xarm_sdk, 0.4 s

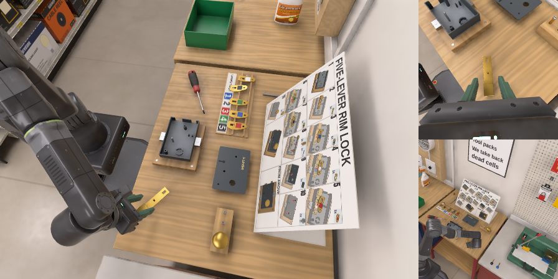R 432 -266 941, 30 44 -85, 82 -57 0, 45. Base. Camera 681 -398 1672, -12 46 -88, 98 18 -4
arm.set_servo_cartesian([431.8, -265.5, 941.4, -179.8, -32.3, 55.2])
arm.set_gripper_position(348)
base.move(0.0, 0.0, 0.0)

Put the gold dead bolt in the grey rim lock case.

arm.set_servo_cartesian([431.4, -265.2, 919.8, -179.8, -32.3, 54.8])
base.move(0.0, -0.1, 0.0)
